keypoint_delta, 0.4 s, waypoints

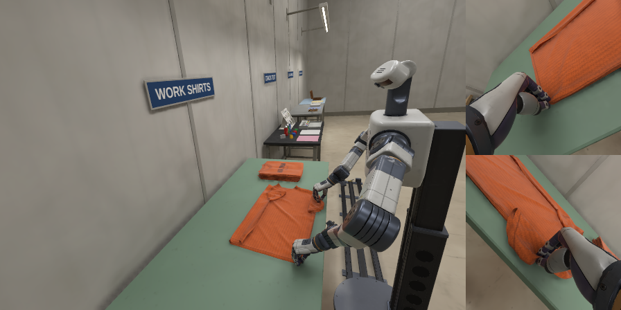R 459 775 1173, -16 99 1, -98 -16 10, 0, tips 15 36 125, 22 48 125, 5 47 125, -12 47 122, -28 49 109. L 214 777 732, -12 99 7, 87 14 -46, 0, tips 14 -38 126, 22 -50 126, 4 -49 125, -13 -47 122, -28 -49 109. Base. Camera 795, -4 33 94, 99 11 0

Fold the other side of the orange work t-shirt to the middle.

R493482502508501500508503501t504534484i496482491m500492495r500500500l500500500 L495489503505500496505501496t505462481i496521490m501509495r500500500l500500500
